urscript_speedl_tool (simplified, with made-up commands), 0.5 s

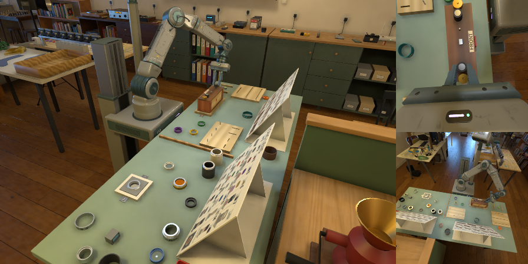R 122 556 1412, -20 89 -42, -91 -1 42, 23. Base. Camera 680, 1 54 84, 100 -2 0

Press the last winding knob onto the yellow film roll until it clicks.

speedl(in_tool([-0.007, -0.001, 0.005, 0.00, 0.00, 0.00]), a=5)
rq_move(255)
set_base([0.000, 0.000, 0.000])
